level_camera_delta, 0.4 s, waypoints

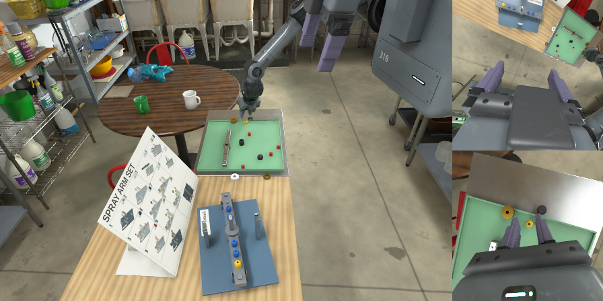R 31 766 1231, -18 87 47, 94 1 34, 33. L 163 234 586, -17 98 11, -13 -13 98, 94. Base. Camera 1687, -5 63 78, 100 8 0

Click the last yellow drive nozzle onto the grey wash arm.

R499544501 L500500500 B500500500
